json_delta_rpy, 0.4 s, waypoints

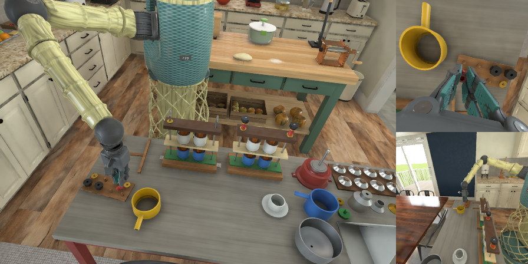R 764 -326 949, 1 0 -100, -49 -87 -1, 13. Camera 1343 -193 1674, -73 19 -66, 19 98 7

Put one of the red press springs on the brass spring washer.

{"arm": {"position": {"x": -69.1, "y": 75.6, "z": 123.1}, "rotation": {"roll": 0.6, "pitch": 0.3, "yaw": 0.0}, "grip": 0.08}}
